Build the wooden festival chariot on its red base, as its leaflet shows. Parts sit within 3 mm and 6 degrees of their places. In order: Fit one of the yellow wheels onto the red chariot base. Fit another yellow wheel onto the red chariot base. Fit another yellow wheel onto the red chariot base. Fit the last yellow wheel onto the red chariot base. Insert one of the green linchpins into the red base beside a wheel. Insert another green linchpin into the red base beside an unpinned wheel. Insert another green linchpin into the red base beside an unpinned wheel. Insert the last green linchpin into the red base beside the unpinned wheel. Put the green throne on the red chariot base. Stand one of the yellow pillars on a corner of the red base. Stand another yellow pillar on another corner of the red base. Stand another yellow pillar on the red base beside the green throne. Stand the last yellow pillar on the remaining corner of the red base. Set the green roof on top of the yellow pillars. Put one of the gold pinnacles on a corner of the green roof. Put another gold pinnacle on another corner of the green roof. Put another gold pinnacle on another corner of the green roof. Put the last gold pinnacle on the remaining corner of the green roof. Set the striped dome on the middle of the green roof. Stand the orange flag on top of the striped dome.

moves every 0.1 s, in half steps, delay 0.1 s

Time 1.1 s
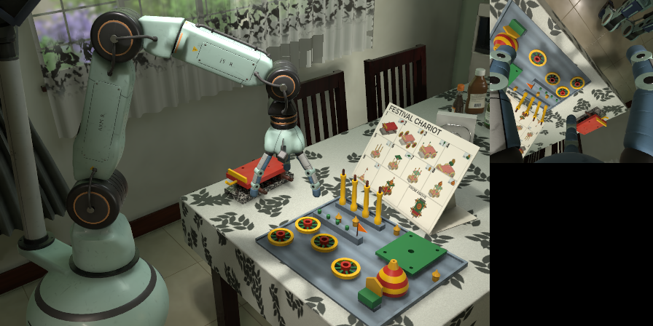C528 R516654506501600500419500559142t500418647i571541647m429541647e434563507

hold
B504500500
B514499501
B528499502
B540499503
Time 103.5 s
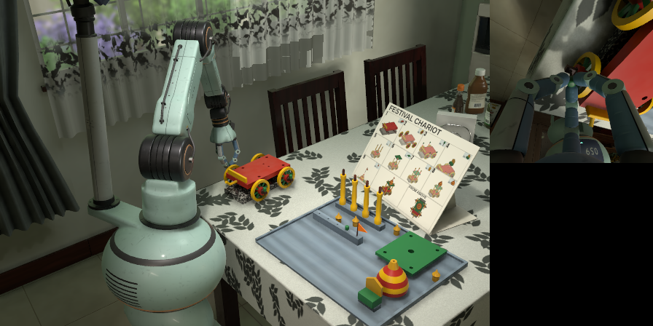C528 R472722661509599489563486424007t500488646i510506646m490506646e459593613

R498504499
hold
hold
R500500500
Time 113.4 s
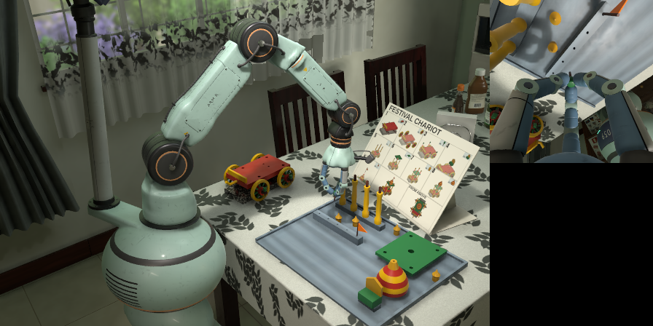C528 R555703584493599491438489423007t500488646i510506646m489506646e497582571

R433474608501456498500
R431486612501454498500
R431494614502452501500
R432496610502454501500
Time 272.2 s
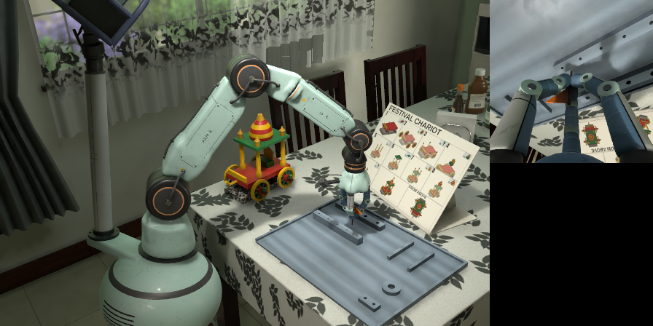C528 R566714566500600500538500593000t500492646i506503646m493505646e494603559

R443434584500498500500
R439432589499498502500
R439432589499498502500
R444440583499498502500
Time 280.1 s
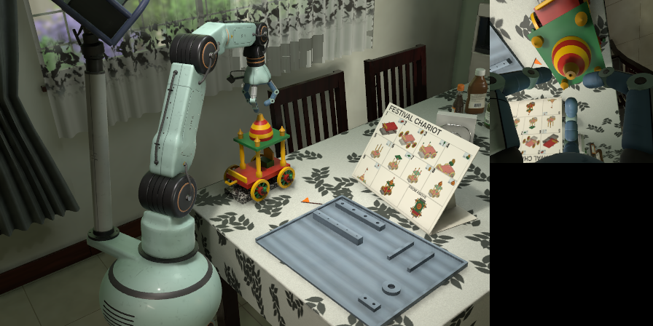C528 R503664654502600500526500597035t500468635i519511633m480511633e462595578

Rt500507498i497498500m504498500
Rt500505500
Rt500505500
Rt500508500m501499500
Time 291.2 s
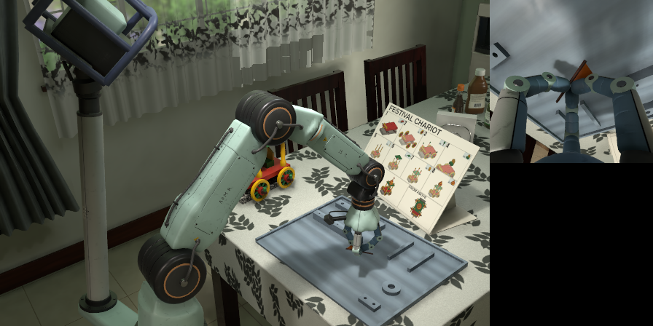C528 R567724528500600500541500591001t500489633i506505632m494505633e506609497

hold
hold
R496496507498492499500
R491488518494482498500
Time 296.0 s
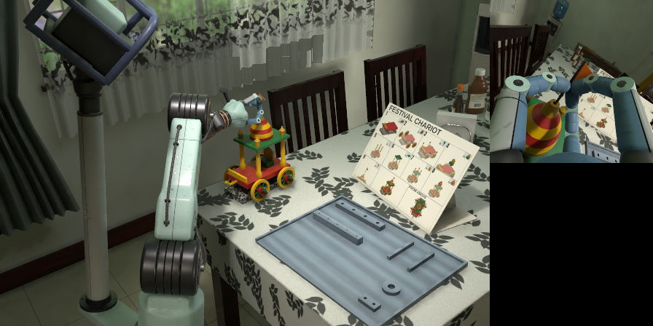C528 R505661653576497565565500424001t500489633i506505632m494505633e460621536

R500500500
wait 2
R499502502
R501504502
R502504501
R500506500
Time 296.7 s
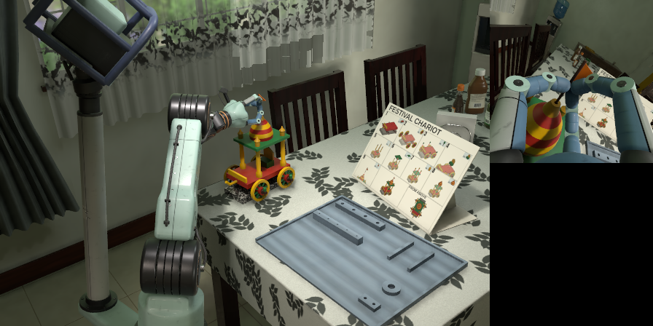C528 R505662653576497565565500424001t500489633i506505632m494505633e460621537

R500508500
R500508500
R500506500
hold
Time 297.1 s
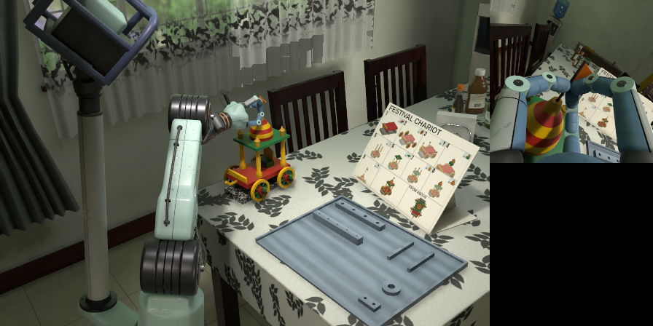C528 R505663653576497565565500424001t500489633i506504631m494505633e460622537

hold
hold
R500508500
R500516500
R500516500
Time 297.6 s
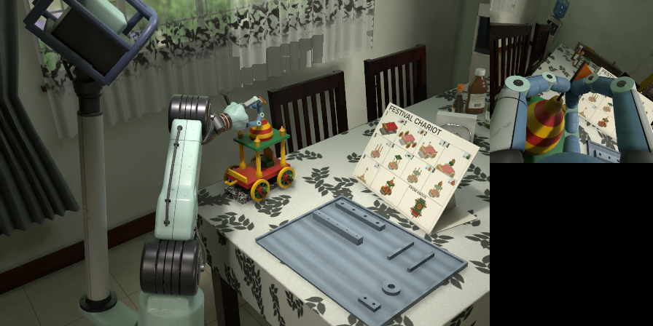C528 R505664653576497565565500424001t500489633i506504631m494505633e460623538

R500512500
hold
R500502500
hold
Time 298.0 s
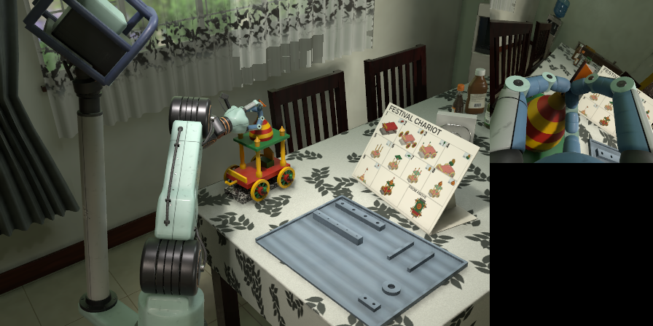C528 R505667653576497565565500424001t500489633i506504631m494505633e460624538

hold
Rt500503498i498499499m501499499
Rt500501500i499500500m501500500
Rt500498500i502501500m498501500
Rt500496500i503502500m497502500
hold
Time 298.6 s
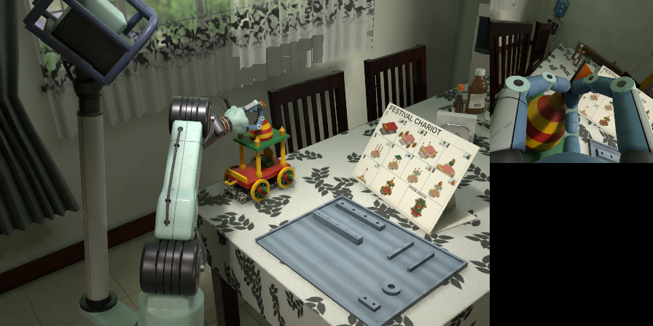C528 R505667653576497565565500424003t500489633i507505632m492505633e460624538

Rt500499500i502501501m497501500
Rt500501499i502500501
Ri502500501
hold
hold
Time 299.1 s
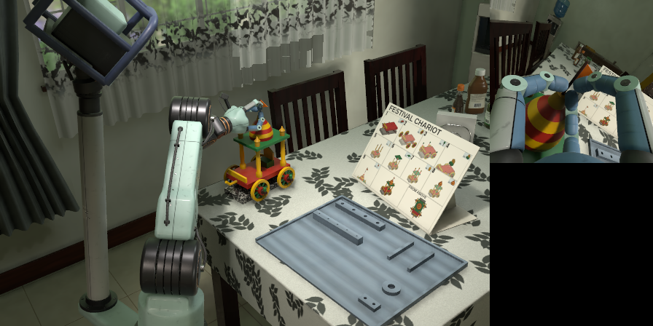C528 R505666653576497565565500424009t500487633i510506633m489506633e460624538

R490500491
R480500482
R465498469
R455498462
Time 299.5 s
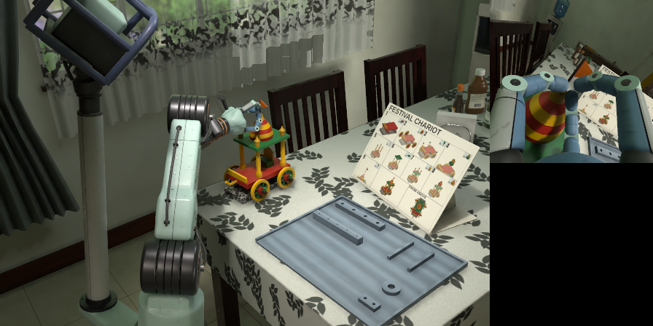C528 R501666649576497565565500424009t500487633i511506633m489506633e459621536

R461498468
R473500478
R488500490
R497500497
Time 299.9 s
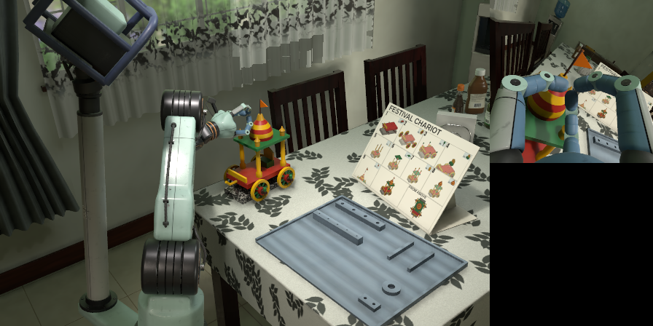C528 R494666644576497565565500424009t500487633i511506633m489506633e456617534

hold
hold
R490496491t500494500i505503500m495503500
R481492480t500483501i516509500m485509500
R479486463500502500500t500479504i519511504m481511504
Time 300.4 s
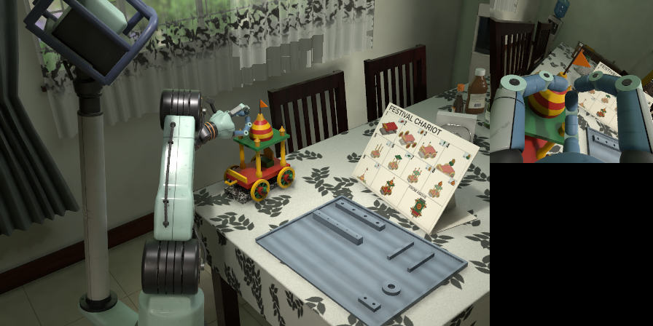C528 R492665642576497565565500424020t500481633i515509633m485509633e455616533

R490484447500506500500m485509503
R524484436500512500500t500492502
R560486428500516500500
R584488422500520500500i501501500
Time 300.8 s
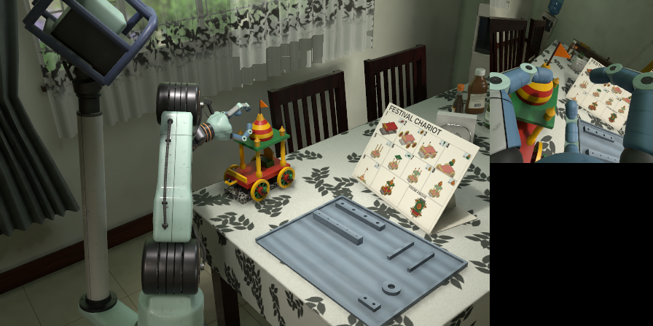C528 R497662628580497560560500420053t500465636i530517636m470517636e457608526

R591488420500522500500
R583490426500520500500
R572492435500518500500
R555496451500514500500
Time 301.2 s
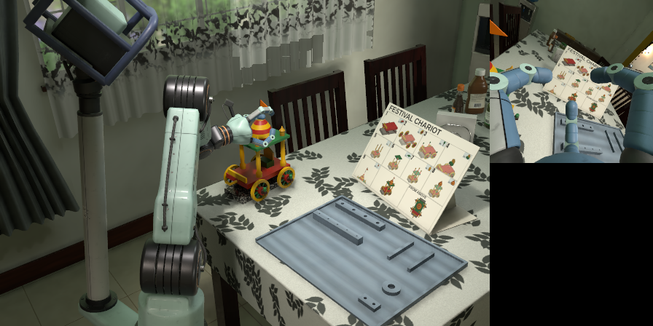C528 R515660612588497548548500412053t500465636i530518636m470518636e463603519

R544500463499510502500
R550498456499512502500
R559498446500514500500
R561498447500514500500
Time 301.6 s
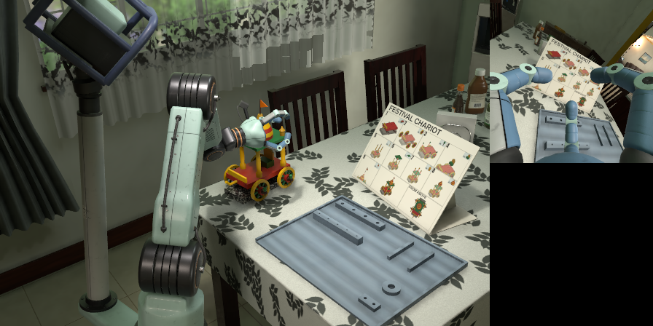C528 R527660601592497540540500408053t500465636i530518636m470518636e467601515

R555498453500514500500
R547500457500512500500
R545500459500510500500
R556500449500514500500
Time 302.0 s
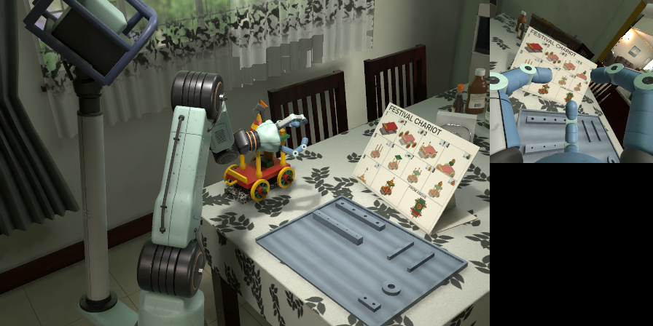C528 R538660591595497532532500405053t500465636i530518636m470518636e470599511

R572502435500518500500
R580504431500518500500
R580504429501518498500
R575504434501518498500
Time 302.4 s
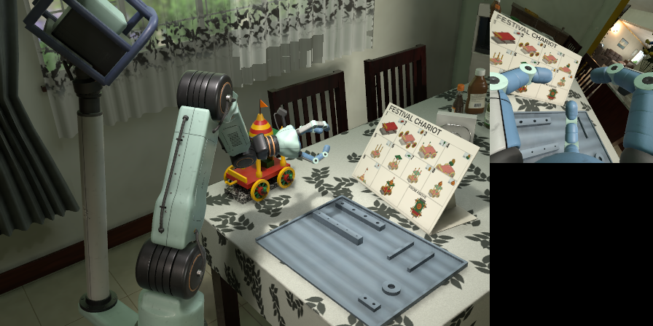C528 R555660576598496520520500402053t500465636i530518636m470518636e475599508

R567506440500516500500
R547504457500512500500
R528502475
R512500489500504500500
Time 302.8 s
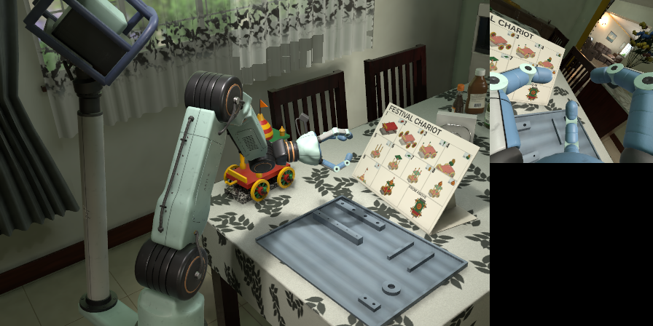C528 R566661566599496512512500401053t500465636i530518636m470518636e479599507

R503500497
R500500500500500500500
hold
hold
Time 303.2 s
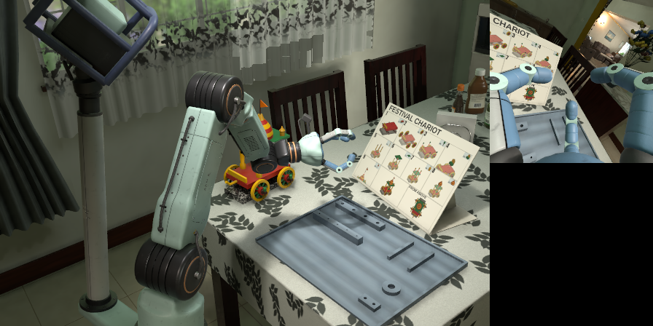C528 R566661565599496511511500401053t500465636i530518636m470518636e479599507

hold
hold
hold
hold
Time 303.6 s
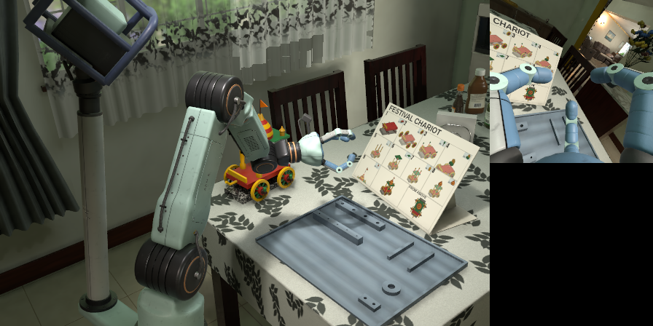C528 R566661566599496511511500401053t500465636i530518636m470518636e479599506

hold
hold
hold
hold
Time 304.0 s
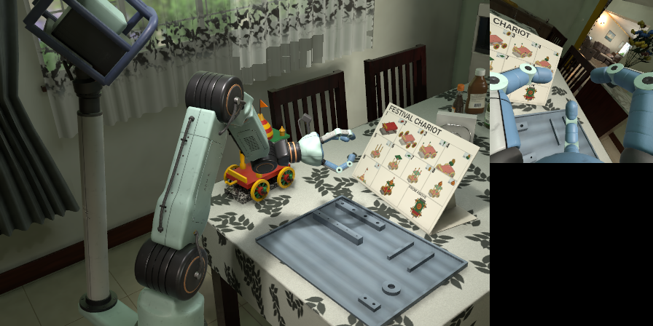C528 R566661566599496511511500401053t500465636i530518636m470518636e479599506

done
